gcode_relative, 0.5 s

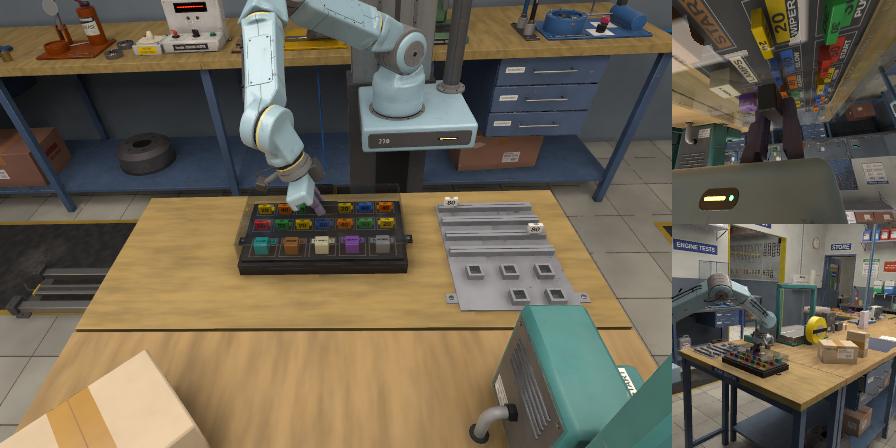R 558 -215 961, 1 42 -91, -100 2 0, 15. Base. Camera 1219 -158 1485, -75 -3 -66, 0 100 -5

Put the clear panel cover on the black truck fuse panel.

G91 G1 X-1.2 Y0.9 Z-8.3 A0.0 B0.0 C0.0 S0.4
